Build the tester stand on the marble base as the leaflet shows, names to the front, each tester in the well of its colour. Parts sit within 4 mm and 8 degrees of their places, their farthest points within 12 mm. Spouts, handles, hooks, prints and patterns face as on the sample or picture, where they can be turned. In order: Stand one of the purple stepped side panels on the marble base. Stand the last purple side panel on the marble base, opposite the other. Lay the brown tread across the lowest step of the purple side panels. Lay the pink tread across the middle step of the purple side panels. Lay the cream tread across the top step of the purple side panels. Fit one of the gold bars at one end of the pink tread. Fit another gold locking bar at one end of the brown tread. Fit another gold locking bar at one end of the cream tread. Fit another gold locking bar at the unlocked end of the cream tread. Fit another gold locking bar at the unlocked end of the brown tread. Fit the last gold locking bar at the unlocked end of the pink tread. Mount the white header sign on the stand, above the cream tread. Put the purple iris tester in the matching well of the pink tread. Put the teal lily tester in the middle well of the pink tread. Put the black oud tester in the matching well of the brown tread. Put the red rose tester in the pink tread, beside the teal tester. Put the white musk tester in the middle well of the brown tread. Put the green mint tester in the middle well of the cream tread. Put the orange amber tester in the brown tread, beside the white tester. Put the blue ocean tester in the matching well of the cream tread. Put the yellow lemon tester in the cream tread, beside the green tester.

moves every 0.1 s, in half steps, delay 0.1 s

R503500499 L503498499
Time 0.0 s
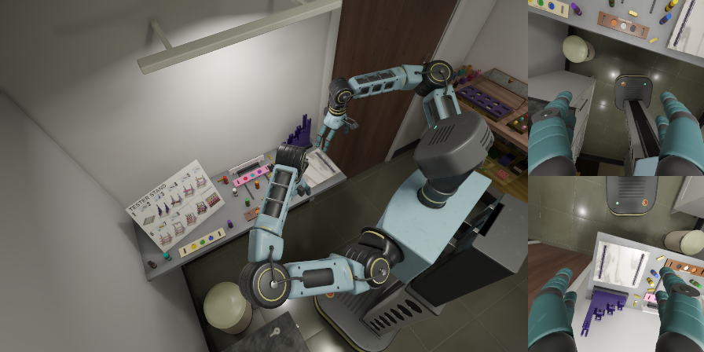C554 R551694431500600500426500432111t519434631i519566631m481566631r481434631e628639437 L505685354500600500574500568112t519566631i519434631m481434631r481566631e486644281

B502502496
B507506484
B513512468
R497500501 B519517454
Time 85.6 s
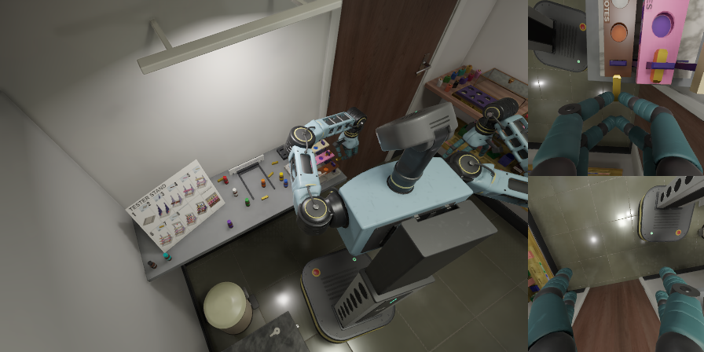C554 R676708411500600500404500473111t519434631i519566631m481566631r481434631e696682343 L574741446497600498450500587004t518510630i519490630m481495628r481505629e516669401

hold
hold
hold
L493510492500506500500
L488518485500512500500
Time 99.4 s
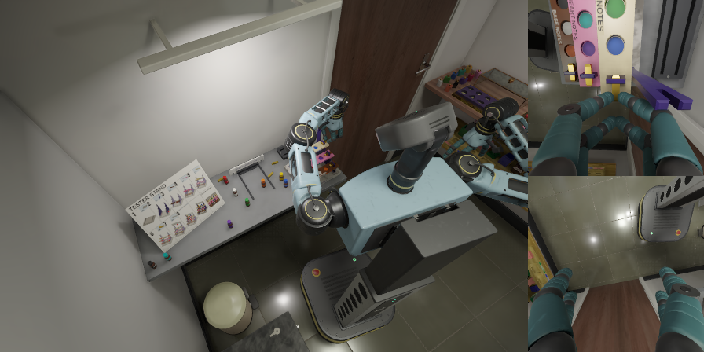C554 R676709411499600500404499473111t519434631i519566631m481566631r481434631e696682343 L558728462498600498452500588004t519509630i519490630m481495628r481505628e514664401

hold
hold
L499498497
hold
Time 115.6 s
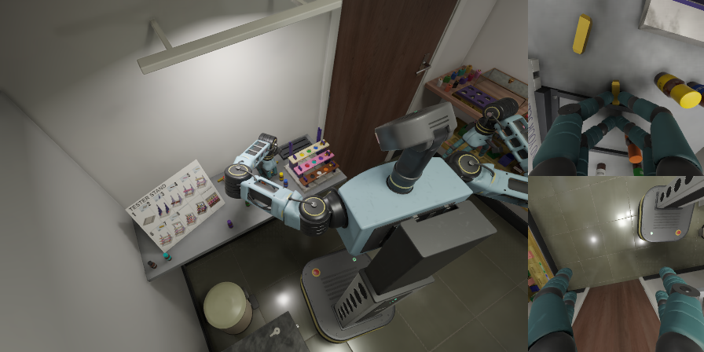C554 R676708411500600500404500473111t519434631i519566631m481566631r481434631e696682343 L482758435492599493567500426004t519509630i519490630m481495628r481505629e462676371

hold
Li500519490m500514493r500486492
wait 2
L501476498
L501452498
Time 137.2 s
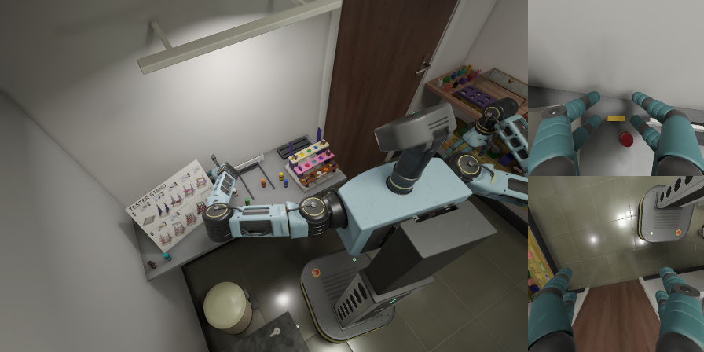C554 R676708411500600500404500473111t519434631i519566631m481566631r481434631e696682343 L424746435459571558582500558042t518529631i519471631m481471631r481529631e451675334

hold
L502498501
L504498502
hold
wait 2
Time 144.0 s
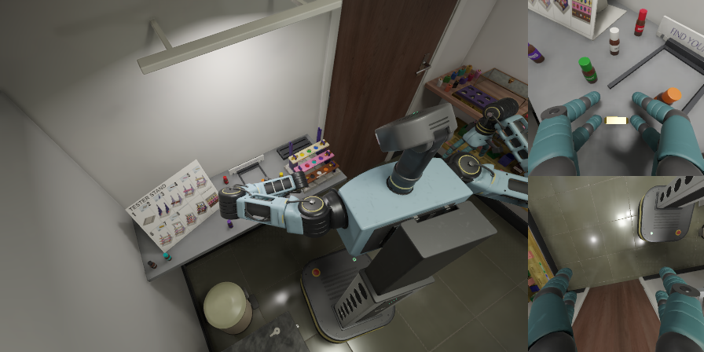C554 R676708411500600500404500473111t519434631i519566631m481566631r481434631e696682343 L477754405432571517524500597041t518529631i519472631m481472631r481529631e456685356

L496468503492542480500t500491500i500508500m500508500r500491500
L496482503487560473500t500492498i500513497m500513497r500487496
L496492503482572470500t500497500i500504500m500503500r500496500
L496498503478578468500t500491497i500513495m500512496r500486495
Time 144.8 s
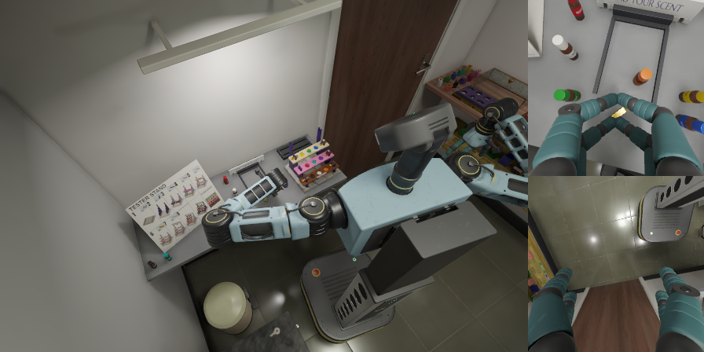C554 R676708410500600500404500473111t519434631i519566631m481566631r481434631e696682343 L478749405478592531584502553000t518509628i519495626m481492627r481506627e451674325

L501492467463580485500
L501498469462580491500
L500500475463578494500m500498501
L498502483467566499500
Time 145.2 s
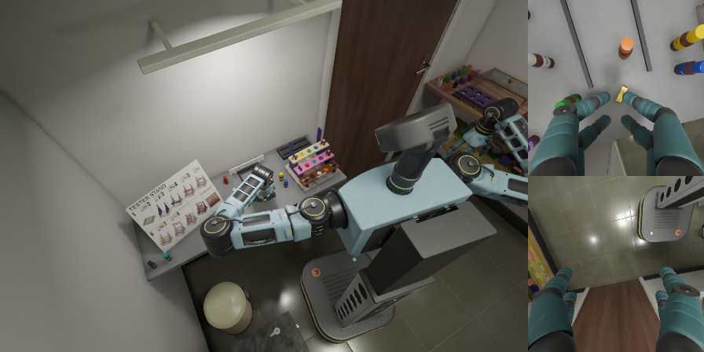C554 R676708410500600500404500473111t519434631i519566631m481566631r481434631e696682343 L478749399498599515600501506016t518516631i519484631m481485630r481516631e451673324

L499502488474552502500
L499502493485530503500
hold
hold
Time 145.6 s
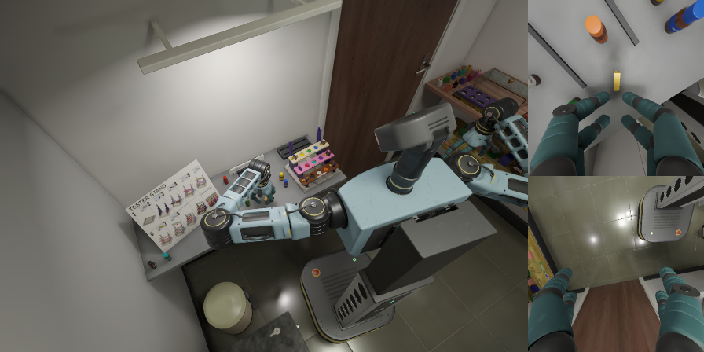C554 R676708411500600500404500473111t519434631i519566631m481566631r481434631e696682343 L478749397500600500597500477016t518516631i519484631m481484631r481516631e451674328

L499500497500500500500
hold
hold
L500520500
L500538500
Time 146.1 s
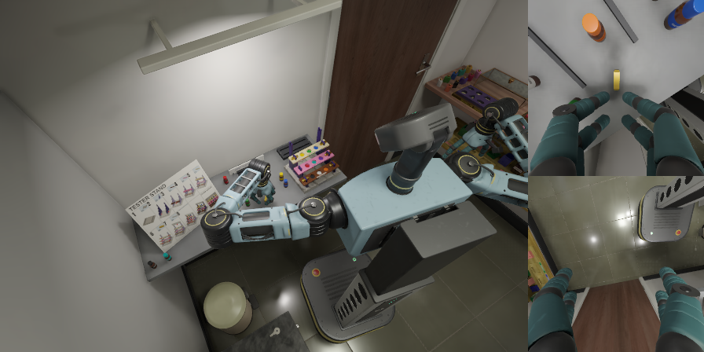C554 R676708410500600500404500473111t519434631i519566631m481566631r481434631e696682343 L478750397500600500597500477016t518516631i519484631m481484631r481516631e451674329

L500550500500502500500e499504520
L500546500
L500530500
hold
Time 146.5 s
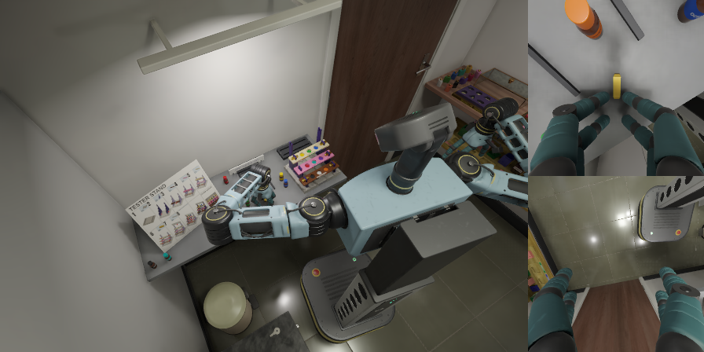C554 R676708411500600500404500473111t519434631i519566631m481566631r481434631e696682343 L478758397500600500597500476016t518516631i519484631m481484631r481516631e451675332

hold
Lt500495500i500504500m500505500r500495500
hold
Lt500495500i500505500m500505500r500495500
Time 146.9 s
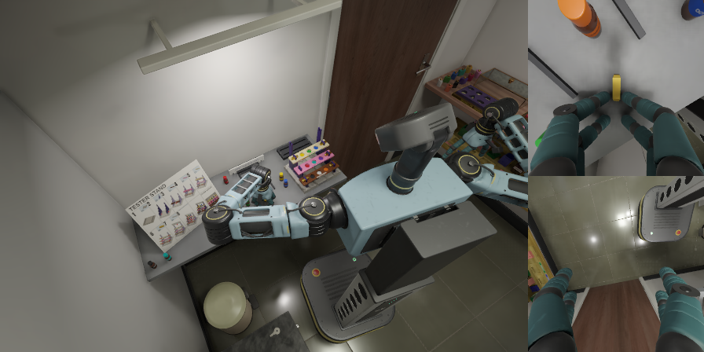C554 R676708410500600500404500473111t519434631i519566631m481566631r481434631e696682343 L478758397500600500597500476010t518513631i519486631m481487631r481513631e451675332

Lt500494498i500509497m500509497r500491497
Lt500486493i500520490m500520490r500479490
Lt500483491i500525486m500523486r500476486
Lt500487494i500520490m500515492r500485491
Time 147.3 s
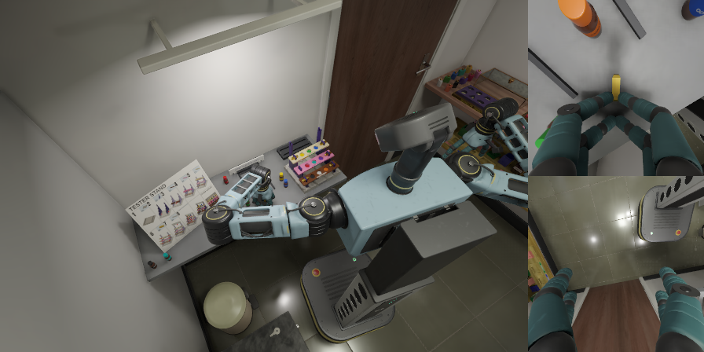C554 R676708410500600500404500473111t519434631i519566631m481566631r481434631e696682343 L478759397500600500597500476004t518509630i519489630m481494629r481505629e451675332

L501500498t500489495i500518491m500513493r500487493
hold
Li500517492m500512494
hold
hold
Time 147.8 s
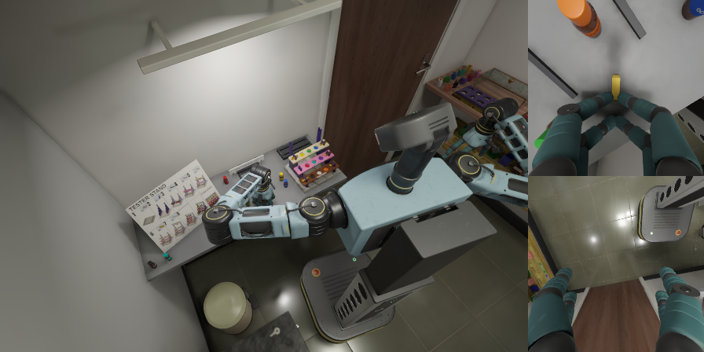C554 R676708410500600500404500473111t519434631i519566631m481566631r481434631e696682343 L478759397500600500597500476004t518509630i519489630m481494629r481505629e451675332

L504476502500502500500
L510450507500508500500t500490496r500488494
L531428527500526500500
L555422547501546498500m500512494
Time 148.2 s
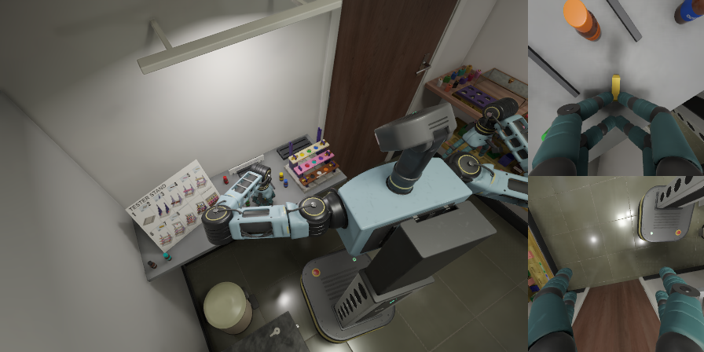C554 R676708410500600500404500473111t519434631i519566631m481566631r481434631e696682343 L479753398500600500596500473004t518509630i519489630m481494629r481505629e451674332

L576422567501568498500i500516493r500489494
L590428574503582499500t500491496i500515493m500511495
Re500502500 L594440574503586499500m500510495r500490495e520478605
L590450565501580498500
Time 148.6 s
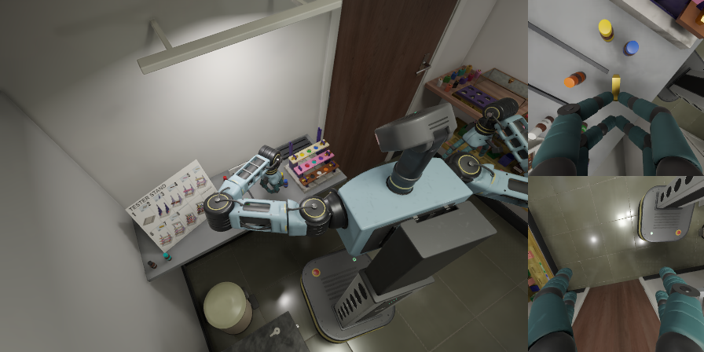C554 R676708411500600500404500473111t519434631i519566631m481566631r481434631e696682343 L493740410500600501576501435004t518510630i519489630m481494629r481505629e452671348

L575466551501558498500
L557480537501536498500i500514493
L533490519
L514496507501506498500
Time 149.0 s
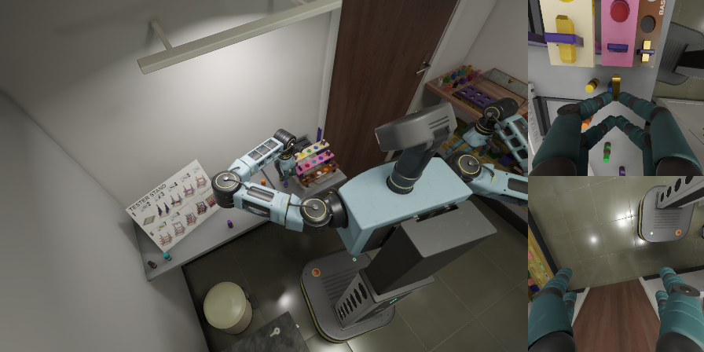C554 R676709411500600500404500473111t519434631i519566631m481566631r481434631e696682343 L506734419501600501550500413004t518510630i519489630m481494629r481505629e457669361

hold
hold
hold
L505508498501490498500i500515493
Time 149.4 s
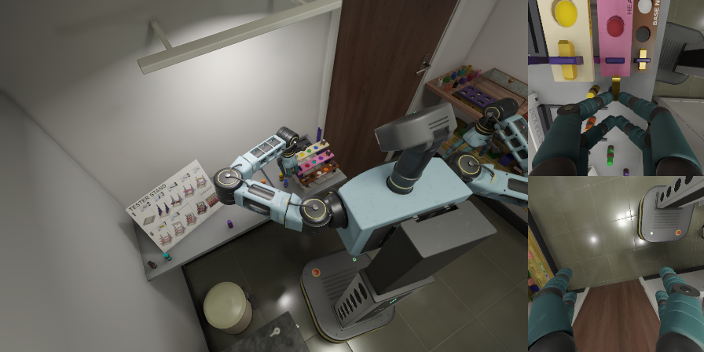C554 R676708411500600500404500473111t519434631i519566631m481566631r481434631e696682343 L507734420502600501549500413004t518510630i519489630m481494629r481505629e457669361

L512516499503480499500
L515516501503480499500
L515510501
L516504504500494500500
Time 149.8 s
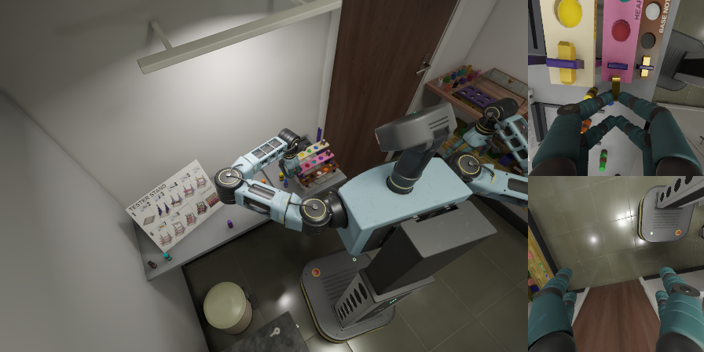C554 R676708411500600500404500473111t519434631i519566631m481566631r481434631e696682343 L509736421502600502557501418004t518510630i519489630m481494629r481505629e457670363

L513500505
L509498505
hold
hold
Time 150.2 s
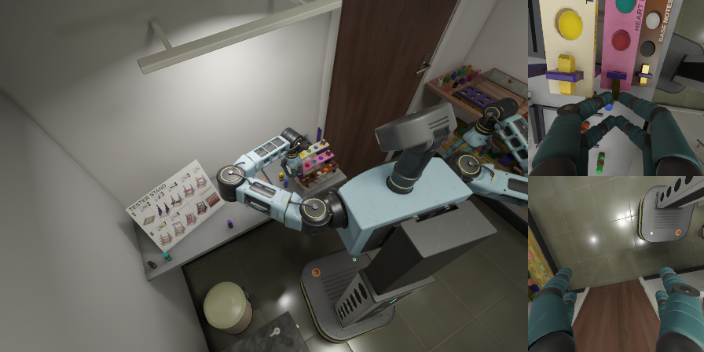C554 R676708411500600500404500473111t519434631i519566631m481566631r481434631e696682343 L511736422502600502558500419004t518510630i519489630m481494629r481505629e458670365

L499500497
hold
Lt500493497i500512495m500508496r500492496
Lt500498499i500504499m500503499r500497499
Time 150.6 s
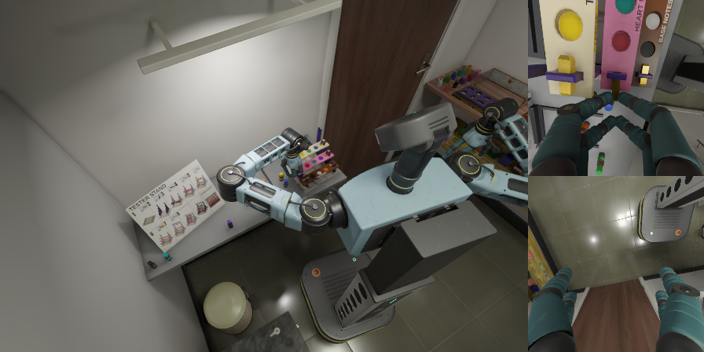C554 R676708411500600500404500473111t519434631i519566631m481566631r481434631e696682343 L511736422502600502558501419004t518510630i519489630m481494629r481505629e458670365

Lt500501500i500499500m500499500r500501500
Lt500503500i500497500m500497500r500503500
Lt500504500i500496500m500496500r500504500
hold
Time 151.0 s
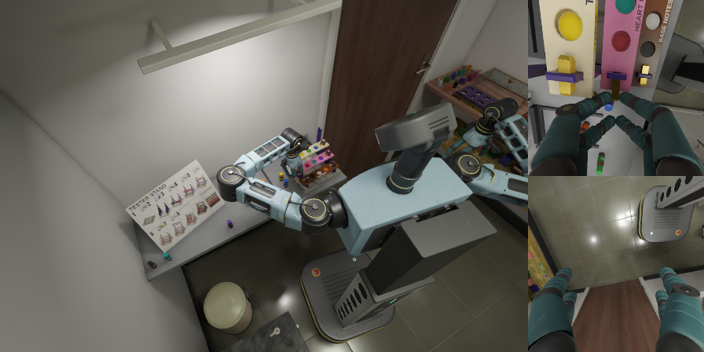C554 R676708411500600500404500473111t519434631i519566631m481566631r481434631e696682343 L511736422502600502558501419011t518513631i519486631m481491629r481508629e458670365

Li500499500m500496501r500505501
Lt500502500i500499500m500495501r500505501
L497500496m500495501r500505501
L486500488m500496501r500504501
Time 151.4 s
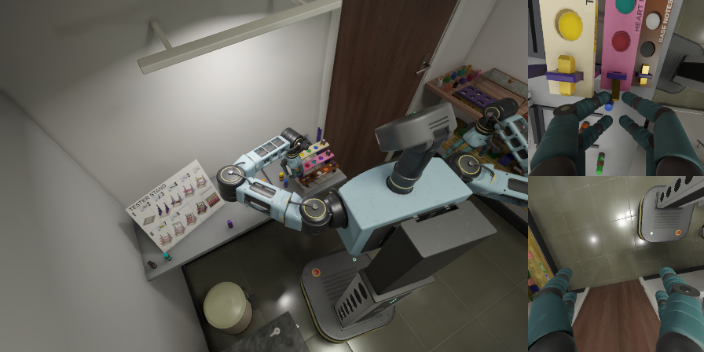C554 R676708411500600500404500473111t519434631i519566631m481566631r481434631e696682343 L511736422502600502558501419015t518516631i519484631m481486630r481513630e458670365

L474500480502502501500
L479500475508508506500
L492500476514512512500
L502502479517514516500
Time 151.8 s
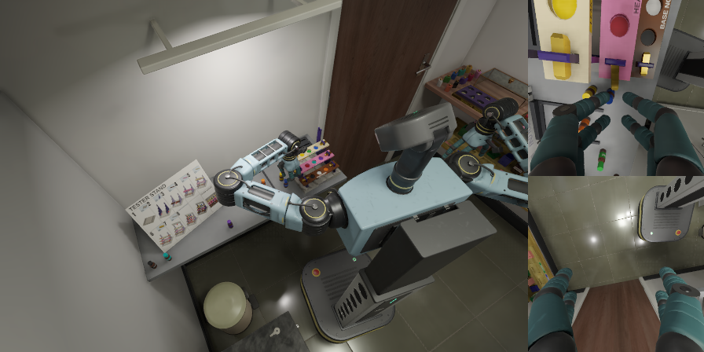C554 R676708410500600500404500473111t519434631i519566631m481566631r481434631e696682343 L508737418499600506555506417016t518516631i519484631m481484631r481516631e456670360

L509502482515514515500
L513502493511510510500
L518500505
L522500514
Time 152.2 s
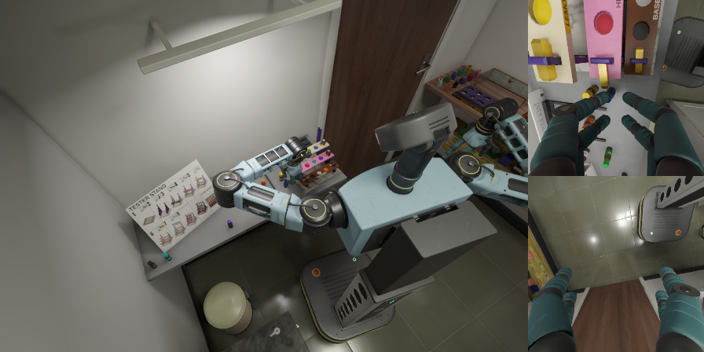C554 R676708411500600500404500473111t519434631i519566631m481566631r481434631e696682343 L510737417493599514549516414016t518516631i519484631m481484631r481516631e456670360

L524500515
L516498508
hold
L501498498
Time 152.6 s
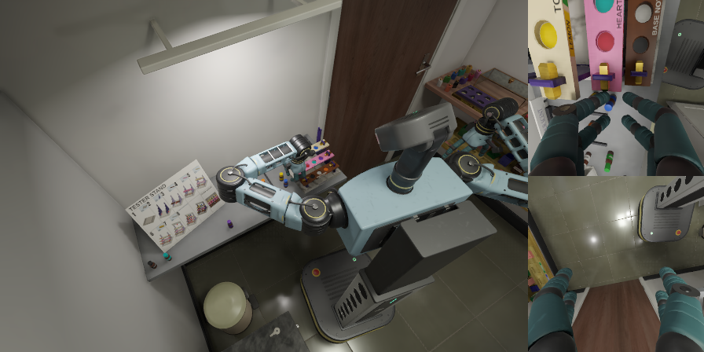C554 R676709411500600500404500473111t519434631i519566631m481566631r481434631e696682343 L513737419492599514549516414016t518516631i519484631m481484631r481516631e458670364

hold
hold
L475500492e492494480
L447500488502500501500e480492456
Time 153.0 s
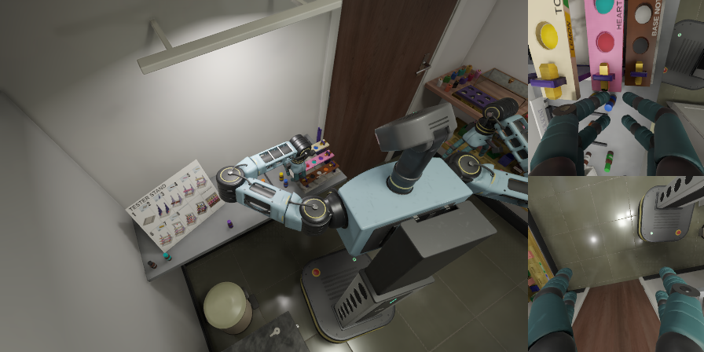C554 R676709411500600500404500473111t519434631i519566631m481566631r481434631e696682343 L512737419492599514549516414016t518516631i519484631m481484631r481516631e458670363

L414502505504502502500t500497499i500506498m500506498r500494498
L393506532t500501500i500500501m500499500r500499500
L383512561504502505500t500496499i500507498m500507498r500492498
L383516581504502505500t500501501i500498501m500498501r500502501
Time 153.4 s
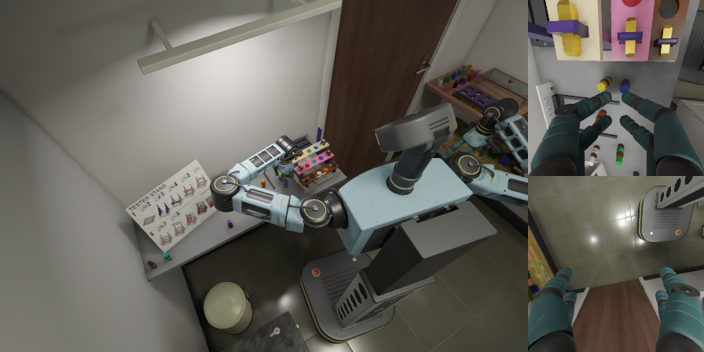C554 R676708410500600500404500474111t519434631i519566631m481566631r481434631e696683343 L495738424492598516548518414012t518515630i519487630m481487630r481512630e454670355

L386516589506502505500r500503501
L388514593509502505500
L392512590511504506500
L397508586512504506500
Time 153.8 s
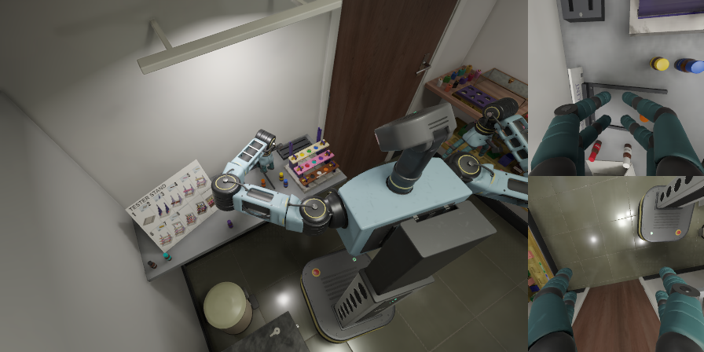C554 R676708411500600500404500473111t519434631i519566631m481566631r481434631e696683343 L477741438490598519546521414014t518516631i519485631m481485631r481515631e455671357

L416502569512504506500
L438498549511502506500
L466496527
hold
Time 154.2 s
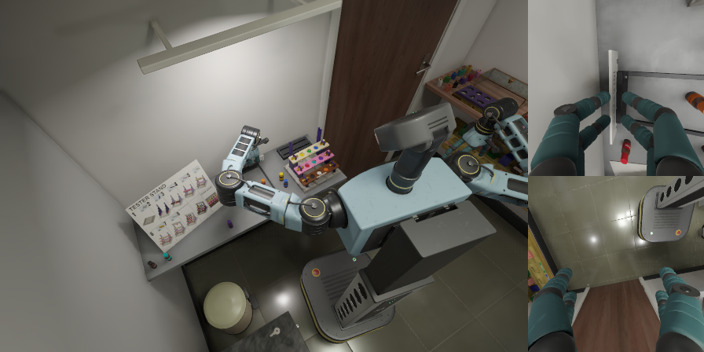C554 R676708411500600500404500473111t519434631i519566631m481566631r481434631e696683343 L462741451488596525544527414015t518516631i519485631m481485631r481515631e457673363

hold
hold
hold
L484510501
L470520502e503502504
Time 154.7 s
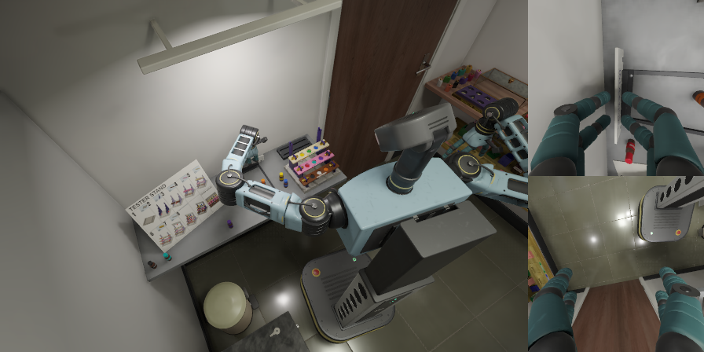C554 R676708411500600500404500473111t519434631i519566631m481566631r481434631e696683343 L461741451487596525544528415015t518516631i519485631m481485631r481515631e458673363

L472536501
L484546501
L496550500
L498546499t500495500i500505500m500504500r500495500
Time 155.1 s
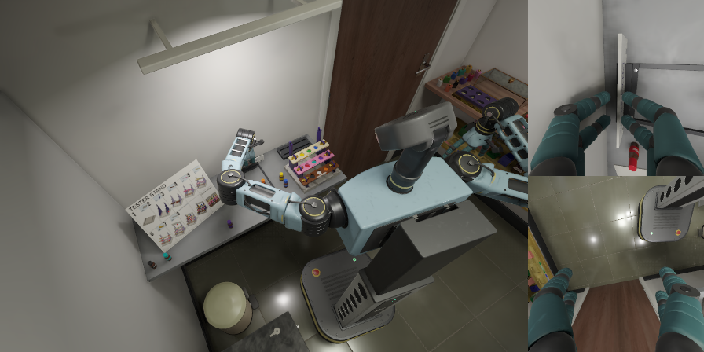C554 R676708411500600500404500473111t519434631i519566631m481566631r481434631e696682342 L457748452487596525544528415015t518516631i519485631m481485631r481515631e458675365

L501530498498500499500
L500514496496500498500t500495500m500504500
L502502496495500497500t500496498i500506498m500505498r500495498
Lt500489495i500516493m500516493r500484493
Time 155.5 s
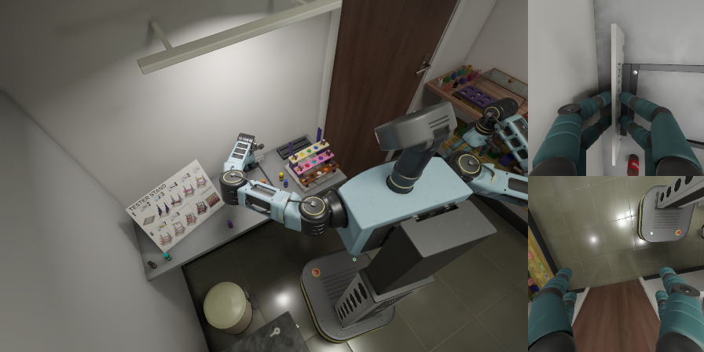C554 R676708411500600500404500473111t519434631i519566631m481566631r481434631e696682342 L457754452488596524544526414005t518510631i519489631m481489631r481511631e459677366

L501498498496500498500t500497499i500504499m500504499r500496499
Lt500492497i500512495m500510496r500488495
Lt500487494i500520489m500519490r500479489
Li500521488
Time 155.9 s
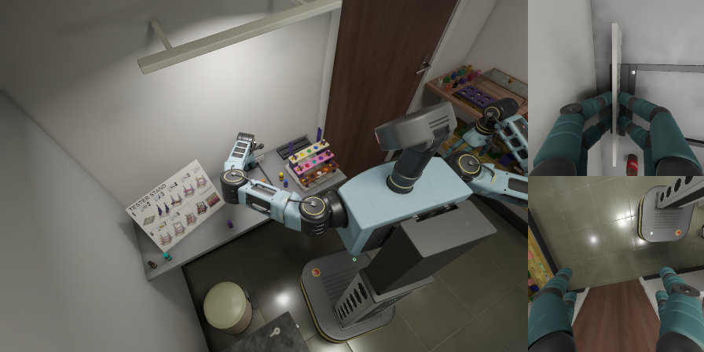C554 R676708411500600500404500473111t519434631i519566631m481566631r481434631e696682342 L457754451489597521544524414000t518508630i519492630m481492630r481508630e460677367

Lt500489495i500518491m500516492r500483491
Lt500491496i500514493m500513494r500486493
L499496497t500492497i500513494m500512495r500487494
L499492497t500493497i500512494m500511495r500488494
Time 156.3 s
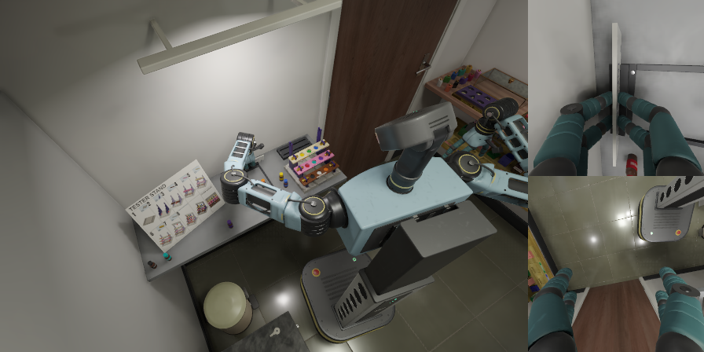C554 R676708411500600500404500473111t519434631i519566631m481566631r481434631e696682342 L457753451489597521544524414000t518508630i519492630m481492630r481508630e460677366

L499484497m500510495
L500478500t500491496i500515492m500514493r500485492
L500470500t500481489i500528481m500527482r500472481
L503462499t500473481i500539467m500538468r500461467
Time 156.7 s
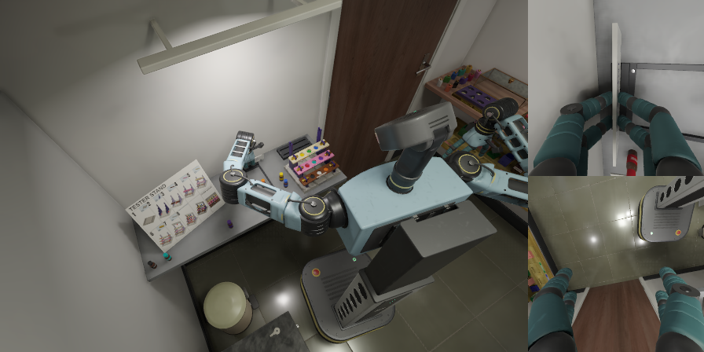C554 R676708411500600500404500473111t519434631i519566631m481566631r481434631e696682342 L457750451489597522544524414000t518508630i519493630m481492630r481508630e459676366

L510452494t500473481m500538468r500461467
L524442492t500474482
L555432495496500498500i500539467
L586424504493498496500
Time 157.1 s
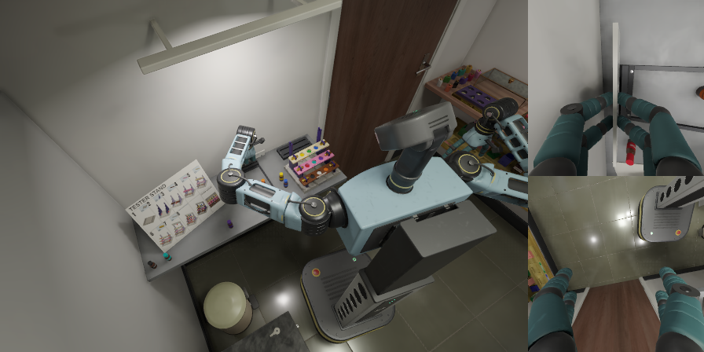C554 R676708411500600500404500473111t519434631i519566631m481566631r481434631e696682342 L461740451489597521544524414000t518507629i519493630m481493629r481507629e458672364

L609422512489498494500
L618422516489498494500e532464551
L620420516489498494500
L616416515489498494500
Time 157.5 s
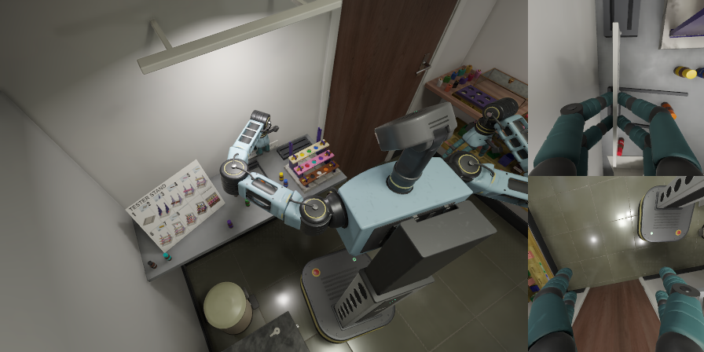C554 R676709411500600500404500474111t519434631i519566631m481566631r481434631e696683343 L481726453492598515546517413000t518507629i519493630m481493629r481507629e463666372

L614412515489498494500
L613412512489498494500
L614416510489498494500
L617422505491498495500
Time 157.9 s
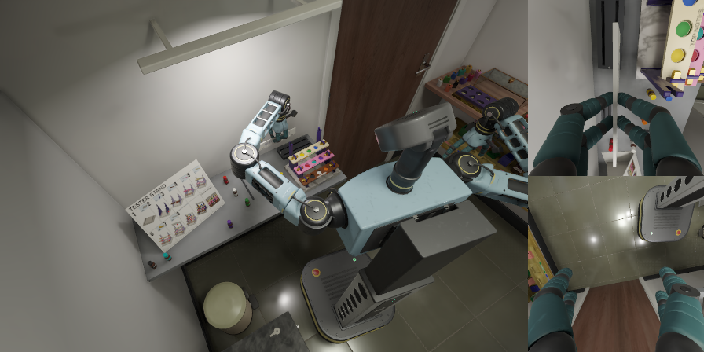C554 R676708411500600500404500473111t519434631i519566631m481566631r481434631e696683343 L502711456495599509548510413000t518507629i519493630m481493629r481507629e472660382

L622436500494498495500
L620454495496498495500
L599476491
L573492491
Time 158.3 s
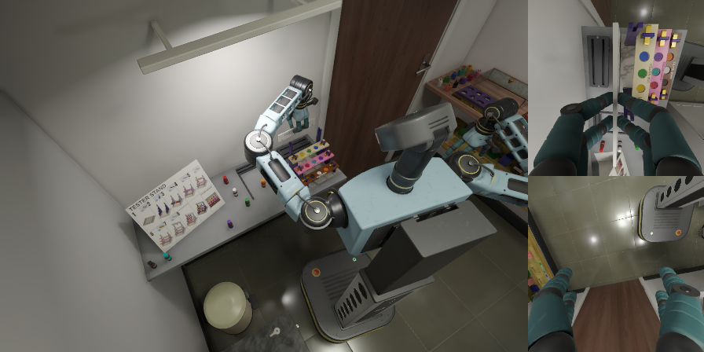C554 R676709411500600500404500473111t519434631i519566631m481566631r481434631e696683343 L523702456497600505549506413000t518507629i519493630m481493629r481507629e483655389

L540500492499500497500
hold
hold
hold
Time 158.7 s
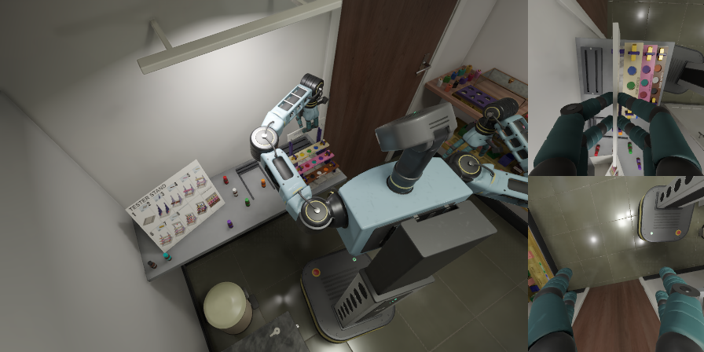C554 R676708411500600500404500473111t519434631i519566631m481566631r481434631e696683343 L529702455497600504549505413000t518507629i519493630m481493629r481507629e485655391

hold
L497510496503500504500
L497520496504500505500
L497526496504500505500
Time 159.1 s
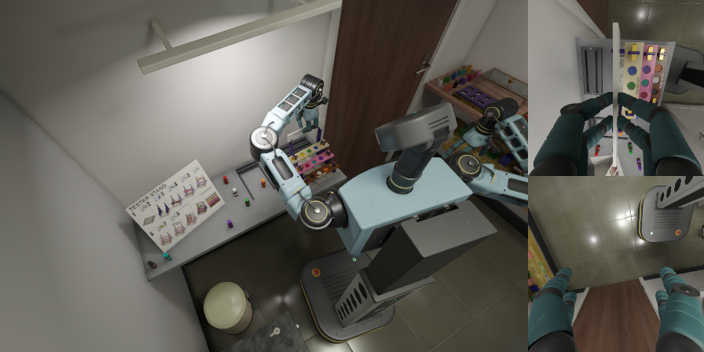C554 R676709411500600500404500473111t519434631i519566631m481566631r481434631e696683343 L529704455496600506549507413000t518507629i519493630m481493629r481507629e485656390

L497524496t500475484m500538468
L497524496
L499522497
L499520497
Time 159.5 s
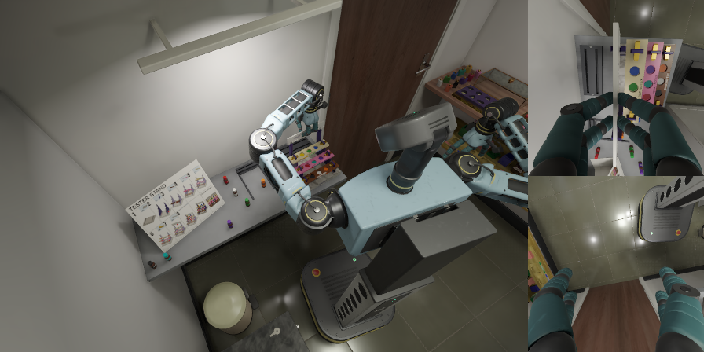C554 R676708411500600500404500473111t519434631i519566631m481566631r481434631e696683343 L528708455495600507549508413000t518507629i519493630m481493629r481507629e484658390

L499518497e500500500
L499518497
L496516498
L496518498
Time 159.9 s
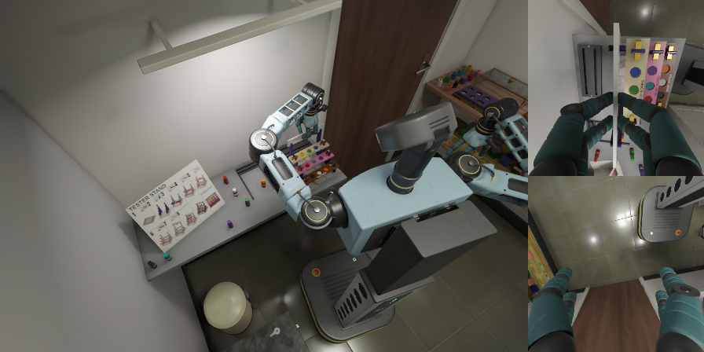C554 R676708411500600500404500473111t519434631i519566631m481566631r481434631e696682343 L528711455495600506549508413000t518507629i519493630m481493629r481507629e484658391

L499518497
L499512497
hold
L499504497
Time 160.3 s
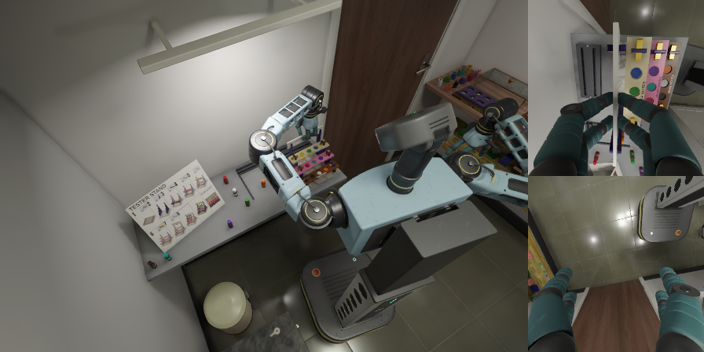C554 R676708410500600500404500473111t519434631i519566631m481566631r481434631e696682343 L528713455495600507549508413000t518507629i519493630m481493629r481507629e484659391

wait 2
L498502499
L498500499t500480489i500532477m500531478r500469477
Lt500493497i500512494m500512494r500488494
Lt500501500i500499500m500499500r500501500
L499500497t500503500i500497500m500497500r500503500
Lt500504500i500495500m500495500r500504500
Lt500510500i500489500m500490500r500510500
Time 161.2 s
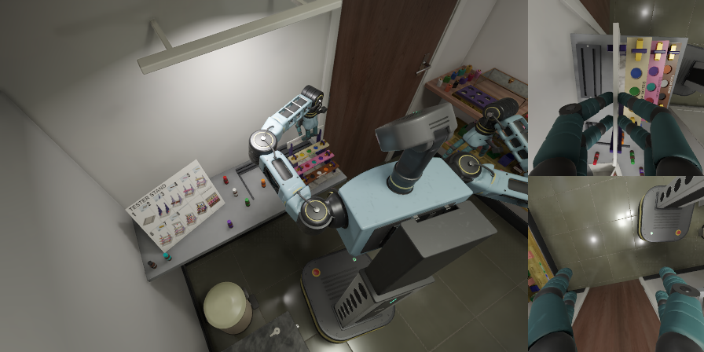C554 R676708411500600500404500473111t519434631i519566631m481566631r481434631e696682343 L528713455495600507549508413004t518510630i519490630m481490630r481510630e484659391

Lt500510501i500490501m500490501r500510501
Lt500506501i500493501m500493501r500507501
L499494497t500502501m500497501
L499476497
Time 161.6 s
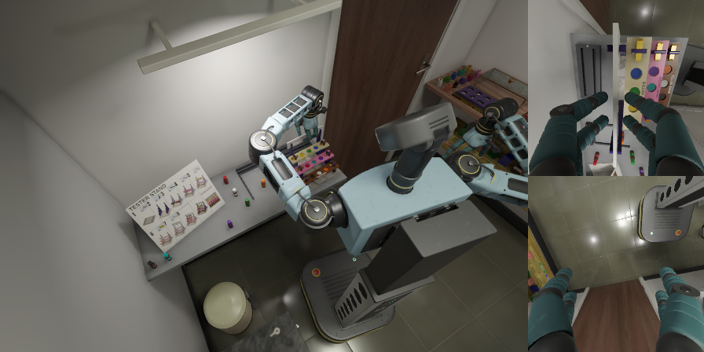C554 R676708411500600500404500473111t519434631i519566631m481566631r481434631e696683343 L528713455495600507549508413023t518519630i519481631m481481630r481519631e484659391

L497454494500498500500
L489446478500490500500
L477452458500478500500
L461470428498460499500t500501500
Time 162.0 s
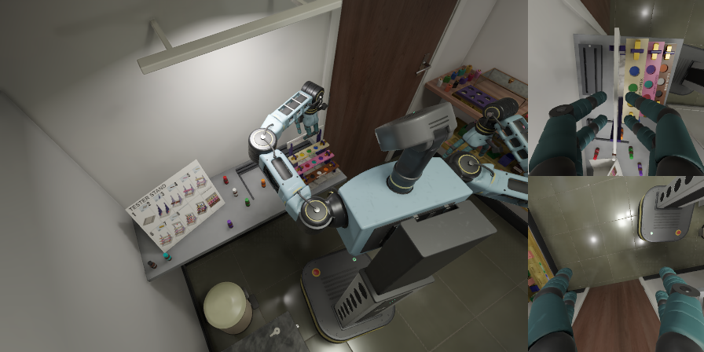C554 R676709411499600500404499473111t519434631i519566631m481566631r481434631e696683343 L528706453495600507552508415023t518520631i519480631m481480631r481519631e482655388

L443490402498442499500
L429510386498428499500
L420524381497420496500
L414532383497414496500
